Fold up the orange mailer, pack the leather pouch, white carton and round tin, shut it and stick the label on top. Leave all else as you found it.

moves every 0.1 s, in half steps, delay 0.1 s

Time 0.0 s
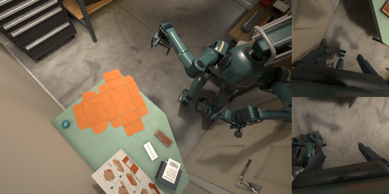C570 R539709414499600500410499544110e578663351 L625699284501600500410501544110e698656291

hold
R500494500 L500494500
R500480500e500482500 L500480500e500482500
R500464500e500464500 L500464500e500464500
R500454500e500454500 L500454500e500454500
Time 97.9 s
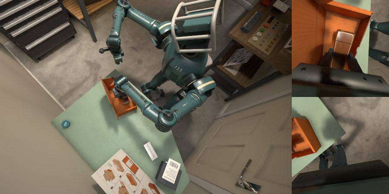C570 R467717389500600501466499594000e475669463 L479725329500600500592500540048e534659278

R500500500 L501536496
L504574493
L504590491
L502580492e493538496
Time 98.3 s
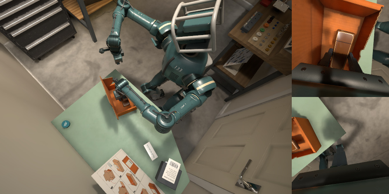C570 R467717389500600501466500594000e475669463 L480735328500600500592500540048e533663277

L501558496e494524501
L500538500e495512503
L500518500e498506502
hold
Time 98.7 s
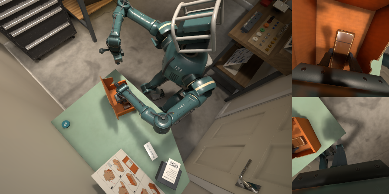C570 R467717389500600501466499594000e475669463 L480746328500600500592500540048e532669277

hold
L500500500500500500513
hold
hold
hold
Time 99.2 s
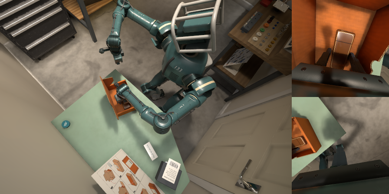C570 R467717389500600501466499594000e475669463 L480747327500600500592500540061e532669277

L500478500
L500438500
L503408497
L506402493e522448493
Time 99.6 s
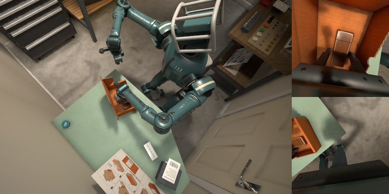C570 R467717389500600501466499594000e475669463 L480741327500600500592500540061e532667276

L516424473
L531454445500498500500
L545480420
L552496405500496498500
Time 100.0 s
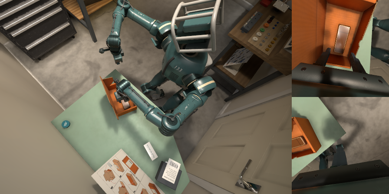C570 R467717389500600501466500594000e475669463 L483725322499600500592501540061e539659272

L553502401e581504438
L554504397500496500500e586504444
L555502400500496500500
L555504400498496500500
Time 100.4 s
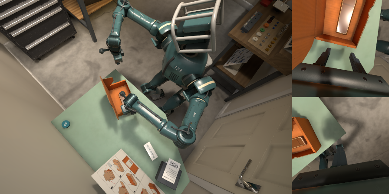C570 R467717389500600501466500594000e475669463 L496725299499600501590500543061e561661256

L556504398498496500500
L555502400498496500500e589516471
L556502398e589514477
L556504398500496498500
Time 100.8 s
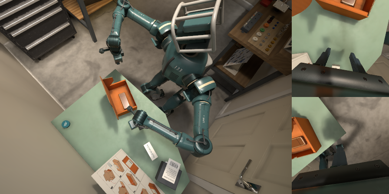C570 R467717389500600501466500594000e475669463 L506725281499600500589500545061e575664250

L556504398
L557504400498496500500
L555502400498496500500
L555502400498496500500
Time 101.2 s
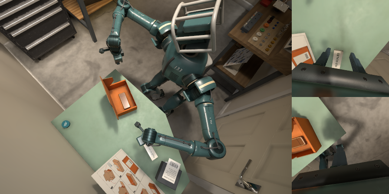C570 R467717389500600501466500594000e475669463 L518726260500600501588500547061e592669247

L542504421
L523502460500498500500
hold
hold
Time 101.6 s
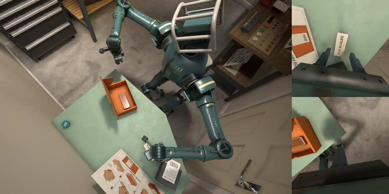C570 R467717389500600501466500594000e475669463 L526727244499600501587500549061e602673247

hold
hold
hold
L498498502
hold
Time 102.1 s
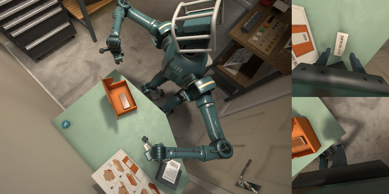C570 R467717389500600501466499594000e475669463 L526727244500600501587500549061e602673247

hold
hold
L504536499500496500500e502500500
L507570497500494500500
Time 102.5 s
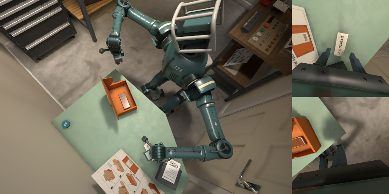C570 R467717389500600501466499594000e475669463 L526727244499600500587500549061e601673247

L509580496500494500500
L507568497500496500500
L502556498
L500546500
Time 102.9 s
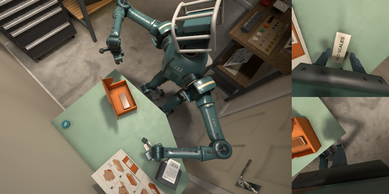C570 R467717389500600501466499594000e475669463 L528742244500600500585500552061e602675247

L500528500
hold
hold
hold
L500500500500500500497
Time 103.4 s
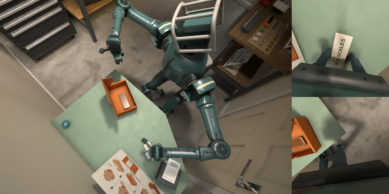C570 R467717389500600501466499594000e475669463 L528747244500600500585500552061e601677247

L500500500500500500496
hold
L500500500500500500497
hold
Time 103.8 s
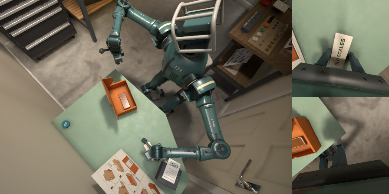C570 R467717389500600501466499594000e475669463 L528747244500600500585500552057e601677247

L500500500500500500497
hold
L500500500500500500497
hold
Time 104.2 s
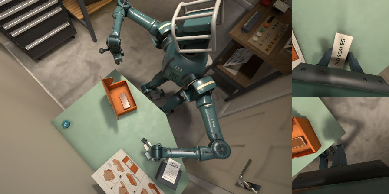C570 R467717389500600501466499594000e475669463 L528747244500600500585500552051e601677247

L500500500500500500497
hold
L500500500500500500497
hold
hold
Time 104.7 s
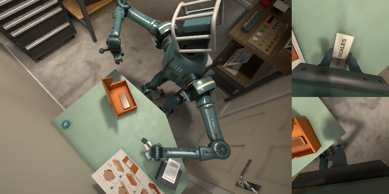C570 R467717389500600501466499594000e475669463 L528747244500600500585500552044e601677247

L500482500
L500452500
L500426500
L502418500
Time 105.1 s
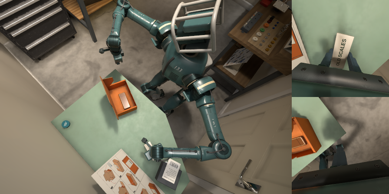C570 R467717389500600501466499594000e475669463 L528741244500600500585500552044e602676247

L502420502
L499424504e500480502
L491434512e489476502
L484450527
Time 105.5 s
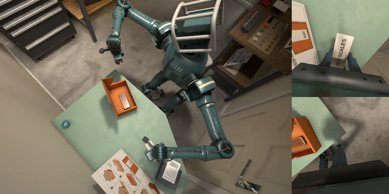C570 R467717389500600501466499594000e475669463 L527724244499600500585500552044e603673247

L473468547500502500500
L463486565500504500500
L456500578500504500500
L453508584500504500500
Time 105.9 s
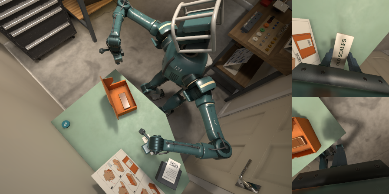C570 R467717389500600501466499594000e475669463 L521719255500600500586500551044e598669247

L453508584500504500500e437474506
L452508586502504500500
L452506586502504500500
L452508586502504500500
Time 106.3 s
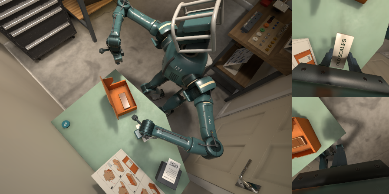C570 R467717389500600501466499594000e475669463 L511720273500600500587500549044e585664249

L450508585500506500500
L453508584e422478528
L452506586502504500500
L453506584502504500500
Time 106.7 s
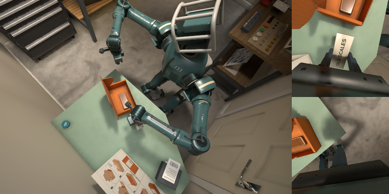C570 R467717389500600501466499594000e475669463 L501722290500600500589500546044e569661253

L452508586500504500500
L452506586500504500500
L452506586502504502500e427492549
L451506583502504502500e430494554
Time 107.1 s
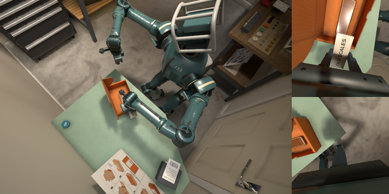C570 R467717389500600501466499594000e475669463 L491723308500600500590500543044e552659261

L453508584500504500500e431496560
L452508586500506500500
L462506567
L480502534
